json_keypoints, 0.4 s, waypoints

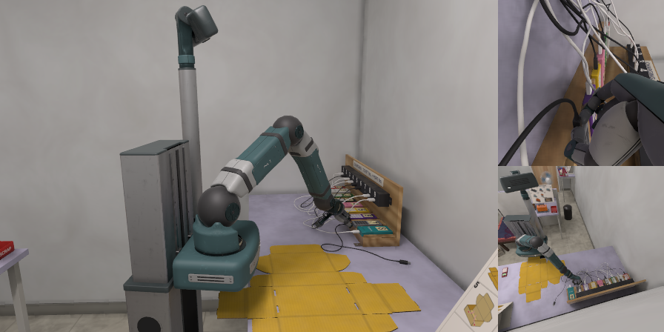R 492 548 42, 70 12 -71, -6 99 10, 0, tips 18 36 105, 20 57 107, 7 44 68. Base. Camera 264 -845 580, -14 97 -20, 99 14 -3
{"arm": {"points": [408.8, 533.6, 127.1, 492.8, 537.6, 40.9, 491.5, 557.5, 42.9], "thumb": [18.3, 35.7, 105.1], "index": [19.6, 57.2, 107.2], "middle": [6.7, 43.8, 68.4]}, "base": [0.0, 0.0, 0.000]}

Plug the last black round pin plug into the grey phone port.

{"arm": {"points": [361.6, 517.2, 100.2, 465.5, 529.7, 39.9, 458.2, 557.5, 39.9], "thumb": [17.4, 30.2, 106.7], "index": [17.5, 63.6, 107.4], "middle": [6.0, 43.9, 74.7]}, "base": [-0.1, 0.0, 0.000]}
